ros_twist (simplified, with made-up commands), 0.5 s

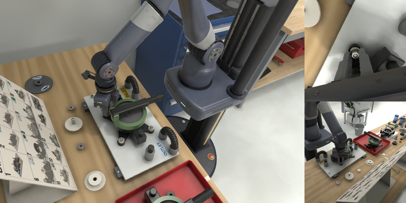R 495 7 34, -1 1 -100, -68 -73 0, 17. Base. Camera 709 546 740, -42 -53 -74, -86 50 13

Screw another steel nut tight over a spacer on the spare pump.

twist: {linear: {x: 0.000, y: 0.000, z: 0.000}, angular: {x: 0.00, y: 0.00, z: 0.65}}
gripper: {position: 0.008}
cmd_vel: {linear: {x: 0.000, y: 0.000}, angular: {z: 0.000}}
